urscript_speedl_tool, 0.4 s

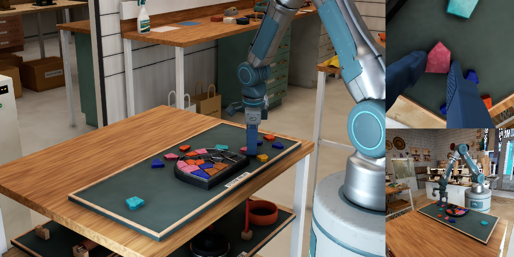R 182 609 1449, 2 99 13, 10 -13 99, 36. Base. Camera 1516, 0 35 93, 100 1 0

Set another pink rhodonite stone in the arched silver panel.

speedl(in_tool([0.014, 0.003, -0.107, 0.00, 0.05, -0.38]), a=5)
rq_move(184)
set_base([0.000, 0.000, 0.000])
